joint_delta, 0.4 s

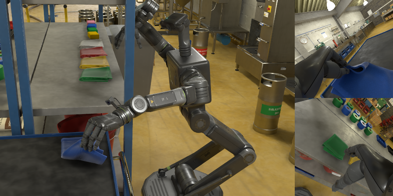R joints 143 7 -71 90 -83 110 -95, 367 53 1202, 0 0 -100, 100 0 0, 96, tips 15 -12 123, 21 106 124, 4 106 125, -13 107 122, -28 104 102. L joints -32 111 33 54 71 -19 44, 604 765 1061, 55 31 -78, -60 -50 -63, 0, tips 16 -38 126, 21 -54 127, 5 -51 126, -12 -47 122, -28 -49 110. Torso joints 184. Camera 613 1816 1675, -18 -90 -39, -98 18 3

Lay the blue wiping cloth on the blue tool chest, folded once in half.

L386527518434364501743500t504461480i498524490m500510495r500500500l500500500
